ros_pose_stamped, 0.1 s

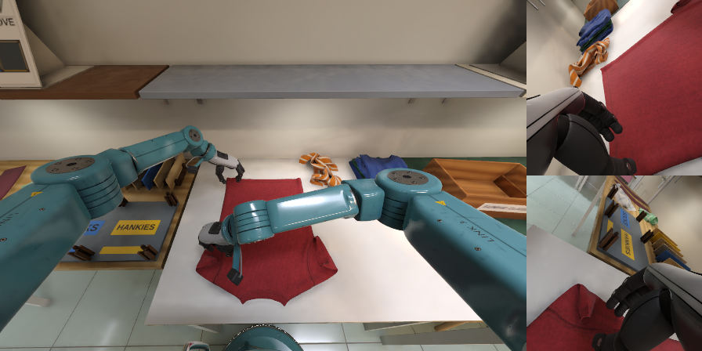R 349 119 850, 0 -1 -100, 38 92 -1, 35, tips 15 22 124, 21 72 125, 4 72 125. L 626 126 834, 0 0 -100, -26 97 0, 35, tips 15 -22 124, 21 -72 125, 4 -72 125. Base. Head 0 46. Camera 159 0 1338, 70 0 -72, 0 -100 0
right_pose: {position: {x: 0.3493, y: 0.1191, z: 0.8500}, orientation: {x: -0.196, y: -0.981, z: 0.003, w: 0.002}}
right_gripper: {position: 0.0354}
right_thumb: {thumb_x: 0.0151, thumb_y: 0.0219, thumb_z: 0.1240}
right_index: {index_x: 0.0214, index_y: 0.0723, index_z: 0.1250}
right_middle: {middle_x: 0.0043, middle_y: 0.0723, middle_z: 0.1253}
left_pose: {position: {x: 0.6263, y: 0.1256, z: 0.8341}, orientation: {x: 0.130, y: -0.992, z: -0.001, w: 0.000}}
left_gripper: {position: 0.0352}
left_thumb: {thumb_x: 0.0149, thumb_y: -0.0216, thumb_z: 0.1244}
left_index: {index_x: 0.0215, index_y: -0.0718, index_z: 0.1250}
left_middle: {middle_x: 0.0042, middle_y: -0.0717, middle_z: 0.1250}
base: {forward: 0.0000, left: 0.0000, turn_left: 0.000}
head: {pan: -0.001, tilt: 0.799}

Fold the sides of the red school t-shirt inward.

right_pose: {position: {x: 0.3463, y: 0.1293, z: 0.8470}, orientation: {x: -0.264, y: -0.964, z: -0.001, w: 0.003}}
right_gripper: {position: 0.0353}
right_thumb: {thumb_x: 0.0150, thumb_y: 0.0213, thumb_z: 0.1241}
right_index: {index_x: 0.0214, index_y: 0.0725, index_z: 0.1249}
right_middle: {middle_x: 0.0043, middle_y: 0.0728, middle_z: 0.1252}
left_pose: {position: {x: 0.6242, y: 0.1246, z: 0.8301}, orientation: {x: 0.130, y: -0.991, z: -0.001, w: 0.001}}
left_gripper: {position: 0.0350}
left_index: {index_x: 0.0212, index_y: -0.0723, index_z: 0.1250}
left_middle: {middle_x: 0.0042, middle_y: -0.0716, middle_z: 0.1250}
base: {forward: -0.0001, left: 0.0000, turn_left: 0.000}
head: {pan: -0.001, tilt: 0.796}
